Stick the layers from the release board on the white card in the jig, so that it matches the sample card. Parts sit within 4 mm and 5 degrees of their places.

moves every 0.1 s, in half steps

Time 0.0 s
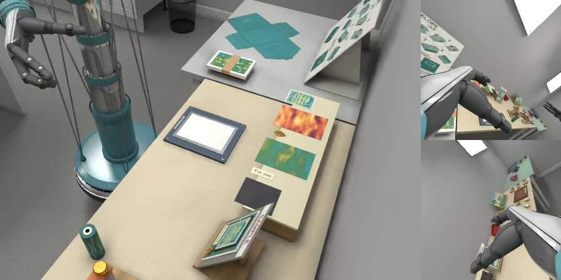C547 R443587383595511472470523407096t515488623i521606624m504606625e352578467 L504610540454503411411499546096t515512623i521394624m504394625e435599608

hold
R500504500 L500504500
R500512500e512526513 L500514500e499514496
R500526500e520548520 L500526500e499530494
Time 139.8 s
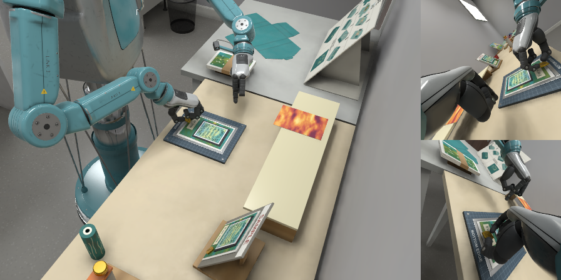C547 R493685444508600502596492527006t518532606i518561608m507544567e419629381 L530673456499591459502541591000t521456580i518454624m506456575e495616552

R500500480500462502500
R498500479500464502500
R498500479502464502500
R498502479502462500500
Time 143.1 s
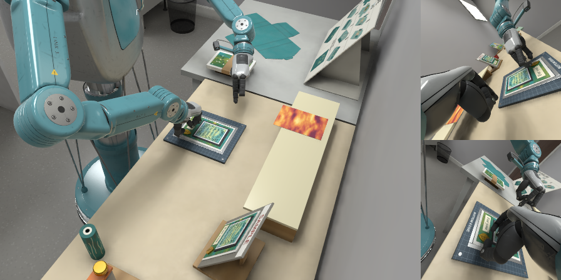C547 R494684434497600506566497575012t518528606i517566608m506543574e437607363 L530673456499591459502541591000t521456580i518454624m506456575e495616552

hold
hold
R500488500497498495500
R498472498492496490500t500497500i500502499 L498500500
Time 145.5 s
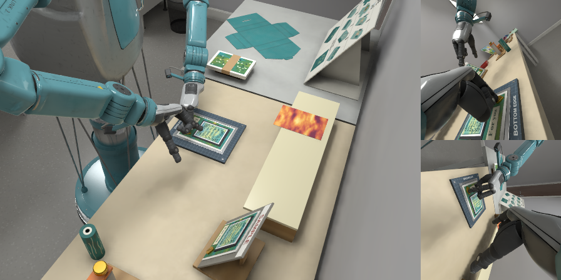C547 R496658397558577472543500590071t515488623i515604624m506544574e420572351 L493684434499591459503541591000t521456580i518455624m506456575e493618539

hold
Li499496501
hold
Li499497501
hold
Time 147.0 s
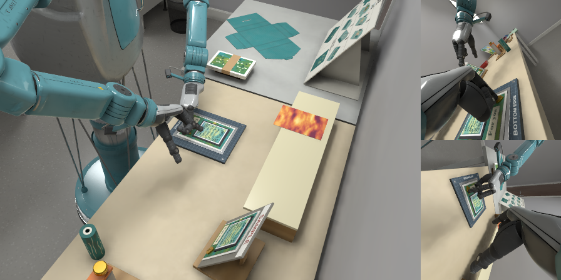C547 R497658397558577472543500590071t515488623i515604624m506544574e420572351 L493684434499591459503541591000t521456581i517452624m506456575e493618539

L498490500e490512510
L499476514498498502500e480524537
L500464539490494498500i500498501
L500462567484490497500i500501500
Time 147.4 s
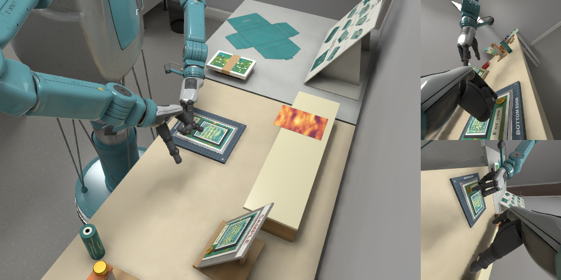C547 R497658397558577472543500590071t515488623i515604624m506544574e420572351 L493680437500590457501543590000t521456581i517451625m506456575e488623547

L500462588478486496500
L498464598474484497500
L496464601472482496500
L496464601472482496500
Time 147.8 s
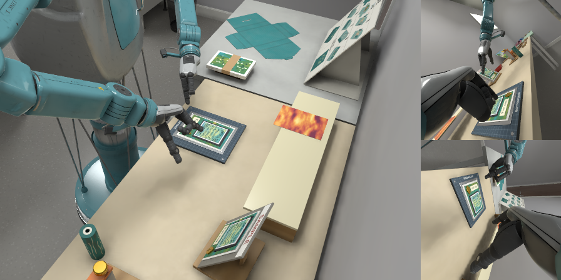C547 R497658397558577472543500590071t515488623i515604624m506544574e420572351 L493672456508582443493558581000t521456581i517453624m506456575e477627572

L498464602472484496500
L498464602472484496500
L498466602474482497500
L495468595474484497500
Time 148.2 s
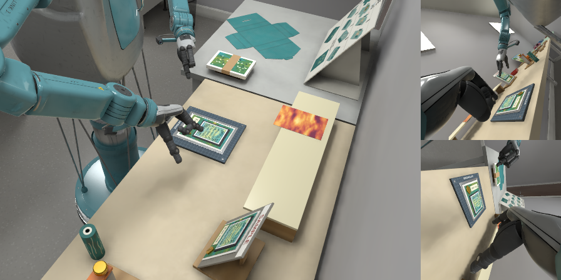C547 R497658397558577472543500590071t515488623i515604624m506544574e420572351 L493664477519569430485572568000t521456581i517453624m506456575e468620592

L497470585476486495500
L498476569482488496500
L498484549486492499500
L500490529490496500500
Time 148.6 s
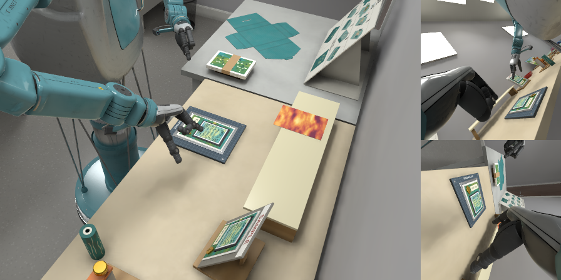C547 R497658397558577472543500590071t515488623i515604624m506544574e420572351 L493658492526559424482581556000t521456581i517453624m506456575e462613602

L502496513496498499500
hold
hold
hold
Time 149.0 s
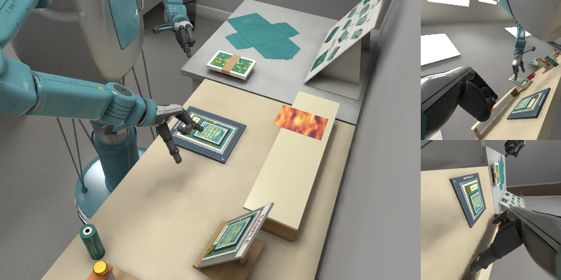C547 R497658397558577472543500590071t515488623i515604624m506544574e420572351 L493658493527557423481582554000t521456581i517453624m506456575e462613603

hold
hold
hold
hold
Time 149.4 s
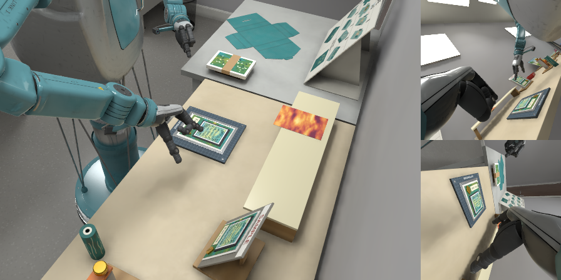C547 R497658397558577472543500590071t515488623i515604624m506544574e420572351 L493658493527557423481582554000t521456581i517453624m506456575e462613603

hold
hold
hold
hold
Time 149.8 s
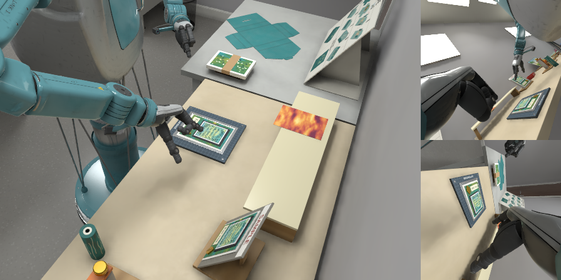C547 R497658397558577472543500590071t515488623i515604624m506544574e420572351 L493658493527557423481582554000t521456581i517453624m506456575e462613603

done
